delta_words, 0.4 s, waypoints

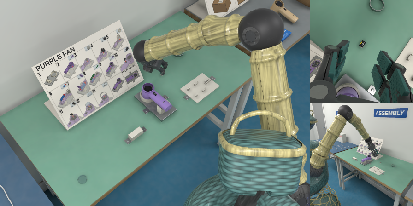R 12 1076 1026, 21 85 49, 92 0 -40, 56. Base. Camera 1189, 0 79 61, 100 0 0

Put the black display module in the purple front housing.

R right 22 down 48 away 51 tipaway 1 cw 18 open 4 B500500500
